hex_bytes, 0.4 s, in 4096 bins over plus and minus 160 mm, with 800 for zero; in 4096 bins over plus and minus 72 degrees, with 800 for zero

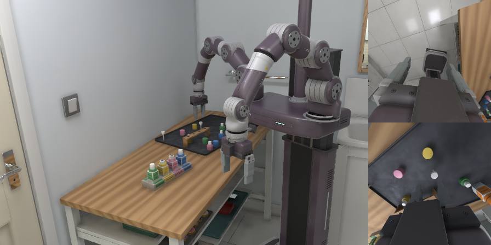R 59 630 1960, -1 100 0, 88 1 48, 39. L 146 530 1007, 0 100 0, -58 0 82, 94. Base. Camera 742, -2 32 95, 100 5 0

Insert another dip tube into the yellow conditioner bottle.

88889A88B7F57FC841948800800800800800800000800800800
